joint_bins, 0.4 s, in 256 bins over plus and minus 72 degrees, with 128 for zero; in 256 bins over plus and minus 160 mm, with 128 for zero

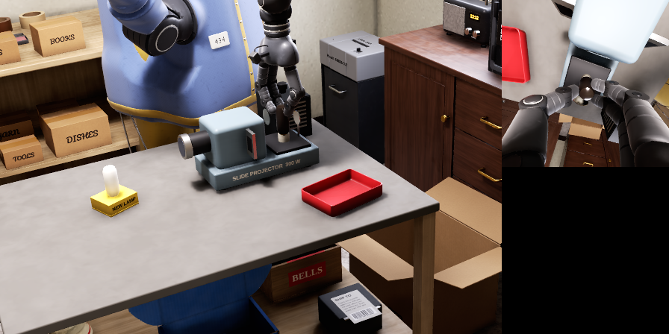R joints -23 142 28 120 -58 36 -16, 633 -338 147, 0 0 -100, -99 15 0, 19, tips 0 -22 176, 15 19 177, -15 21 178. Torso joints 460. Camera 1771 -1643 824, -63 65 -43, 74 66 -8

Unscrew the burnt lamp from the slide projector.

130 132 123 128 134 130 55 7 128 128 128 128 128 128 128 128 128 128
